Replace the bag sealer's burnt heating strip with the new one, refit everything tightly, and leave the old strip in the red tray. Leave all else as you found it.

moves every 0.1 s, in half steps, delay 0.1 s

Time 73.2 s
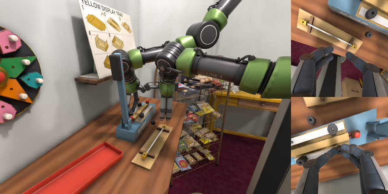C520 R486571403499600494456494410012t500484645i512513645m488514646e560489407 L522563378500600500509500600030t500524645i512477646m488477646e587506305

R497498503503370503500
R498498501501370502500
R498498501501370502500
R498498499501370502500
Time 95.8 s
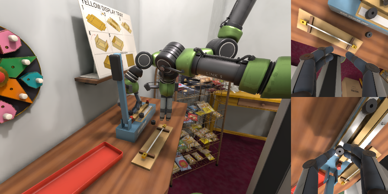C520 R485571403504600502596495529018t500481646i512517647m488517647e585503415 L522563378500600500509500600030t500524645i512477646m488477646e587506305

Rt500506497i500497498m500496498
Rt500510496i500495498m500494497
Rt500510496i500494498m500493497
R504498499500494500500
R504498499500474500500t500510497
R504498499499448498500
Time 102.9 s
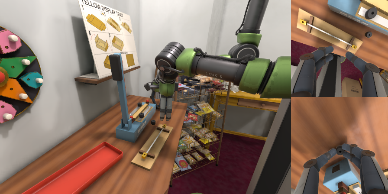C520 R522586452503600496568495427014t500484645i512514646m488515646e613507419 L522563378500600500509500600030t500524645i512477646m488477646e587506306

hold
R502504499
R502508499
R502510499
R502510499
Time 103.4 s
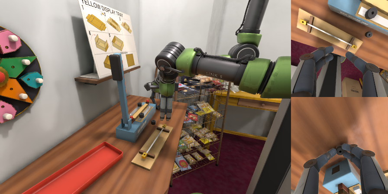C520 R522587452503600496568495427014t500484645i512514646m488515646e612507419 L522563378500600500509500600030t500524645i512477646m488477646e587506306

hold
R502498499
hold
hold
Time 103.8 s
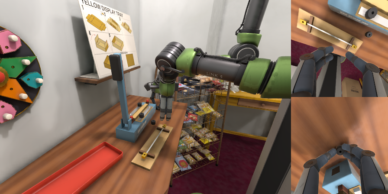C520 R522587452503600496568495427014t500484645i512514646m488515646e612507419 L522563378500600500509500600030t500524645i512477646m488477646e587506306

hold
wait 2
R501500498t500508497
Rt500504499i500497499m500497499
Rt500499500i500501500m500501500
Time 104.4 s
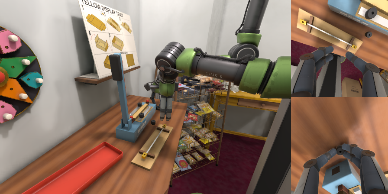C520 R522587452503600496568495427014t500484645i512514646m488515646e612507419 L522563378500600500509500600030t500524645i512477646m488477646e587506306

Rt500498500i500502500m500502500
Rt500497500i500503500m500503500
Rt500496500i500504500m500504500
Rt500495500i500506500m500505500
Rt500495500
Ri500504500
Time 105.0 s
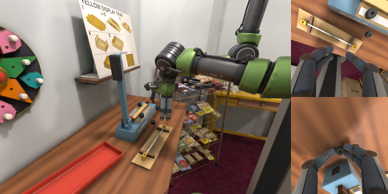C520 R522587452503600496568495427023t500479645i512519646m488520646e612507419 L522563378500600500509500600030t500524645i512477646m488477646e587506306

Ri500502501
hold
R502494499
R502488499
R502480499
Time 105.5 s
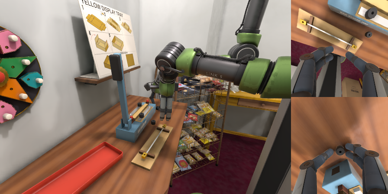C520 R522587452503600496568495427030t500476645i512523647m488522646e612507419 L522563378500600500509500600030t500524645i512477646m488477646e587506306

R502472499
R502466499
R502462499
R501462498
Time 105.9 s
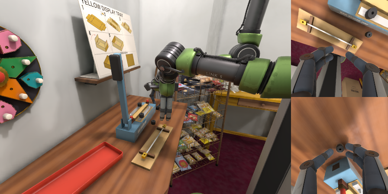C520 R522583452503600496568495427030t500476645i512523647m488522646e613507419 L522563378500600500509500600030t500524645i512477646m488477646e587506306

R501462498
R502470499
R502482499
hold
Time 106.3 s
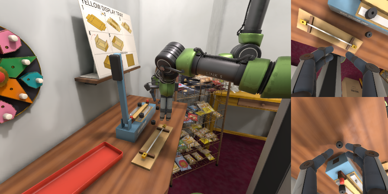C520 R522577452503600496568495427030t500476645i512523647m488522646e614507418 L522563378500600500509500600030t500524645i512477646m488477646e587506306

hold
hold
B499499500
B495490500
B490477500
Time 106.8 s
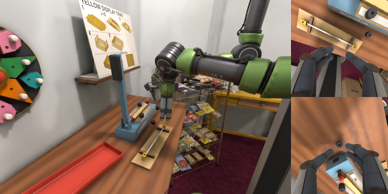C520 R522576452503600496568495427030t500476645i512523647m488522646e615507418 L522563378500600500509500600030t500524645i512477646m488477646e587506306

B486468500
B486470500
B491481500
hold
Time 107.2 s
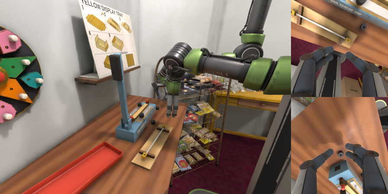C520 R531576461503600496568495427030t500476645i512523647m488522646e624507427 L531563387500600500509500600030t500524645i512477646m488477646e596506314

hold
hold
hold
hold
